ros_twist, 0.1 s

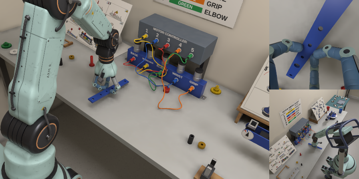R 354 70 35, 0 -1 -100, 0 100 -1, 15, tips 0 -32 134, 6 4 131, -5 4 131. Base. Camera -253 -500 729, 63 44 -64, 62 -78 8

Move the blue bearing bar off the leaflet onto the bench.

twist: {linear: {x: -0.002, y: -0.006, z: -0.006}, angular: {x: 0.06, y: 0.06, z: 0.12}}
gripper: {position: 0.000}
thumb: {thumb_x: 0.000, thumb_y: 0.000, thumb_z: 0.000}
index: {index_x: 0.000, index_y: 0.000, index_z: 0.000}
middle: {middle_x: 0.000, middle_y: 0.000, middle_z: 0.000}
cmd_vel: {linear: {x: 0.000, y: 0.000}, angular: {z: 0.00}}
